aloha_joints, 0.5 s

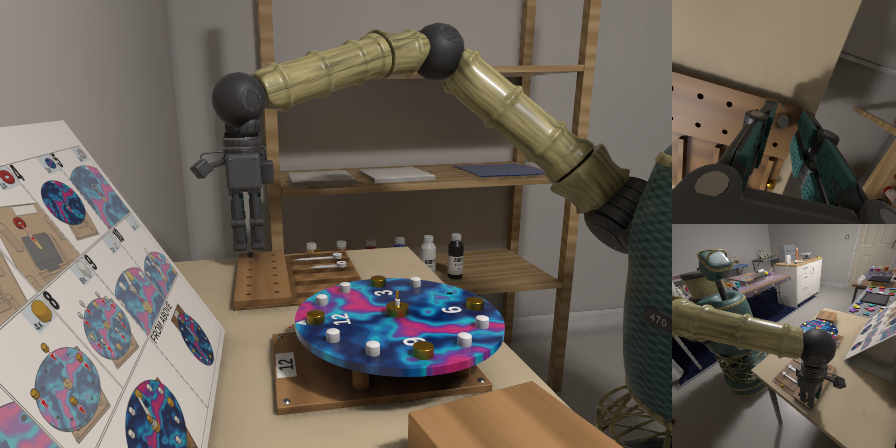R joints 139 26 35 81 -42 -76 32, 839 -248 51, 0 -1 -100, -9 -100 1, 28. Torso joints 247. Camera 889 598 284, -23 -94 -25, -97 24 -2
[2.422, 0.462, 0.605, 1.412, -0.739, -1.334, 0.554, 0.25, 0.247]

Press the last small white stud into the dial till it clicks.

[2.415, 0.462, 0.602, 1.418, -0.737, -1.326, 0.554, 0.15, 0.247]
